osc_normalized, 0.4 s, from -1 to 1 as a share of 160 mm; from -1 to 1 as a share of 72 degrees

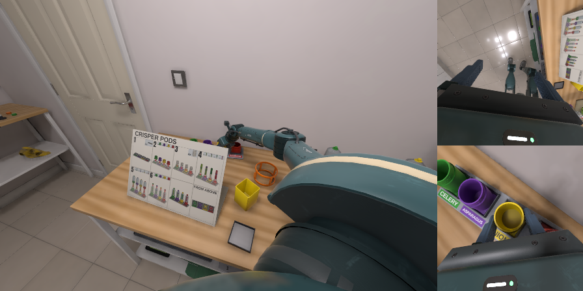R 631 -549 44, 60 -5 -80, -8 -100 0, 56. L 473 236 385, 0 0 -100, 0 -100 0, 110. Base. Head -41 36. Camera 95 -57 570, 61 -53 -58, -66 -75 0

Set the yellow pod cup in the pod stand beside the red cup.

[0.000, -0.003, 0.000, -0.003, 0.004, -0.004, -0.24, 0.000, 0.000, 0.000, 0.000, 0.000, 0.000, -1.00, 0.000, 0.000, 0.000, 0.000, 0.000]
